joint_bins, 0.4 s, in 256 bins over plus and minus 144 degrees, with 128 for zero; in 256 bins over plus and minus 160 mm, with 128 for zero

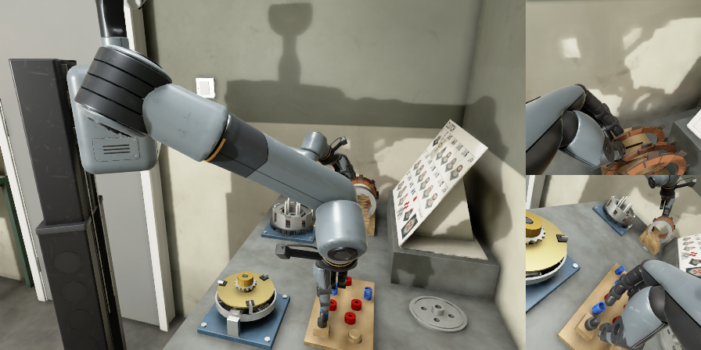R joints 33 99 -62 99 141 -46 -85, 438 -432 93, 0 0 -100, 40 92 0, 13, tips 17 26 124, 25 67 125, 6 43 75, -13 40 67. L joints 49 22 -53 63 1 -67 127, 778 128 136, 51 -24 -83, -51 -86 -7, 6, tips 17 -35 123, 24 -57 125, 6 -58 125, -13 -40 66. Torso joints 715. Base. Camera 194 -963 524, 22 93 -30, 97 -23 -1

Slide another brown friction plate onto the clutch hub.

128 128 128 128 128 128 128 34 128 128 128 128 128 128 128 128 128 128 128 128 128 128 128 128 128 128 128 0 129 124 127 128 132 127 128 131 127 128 128 128 128 128 128 128
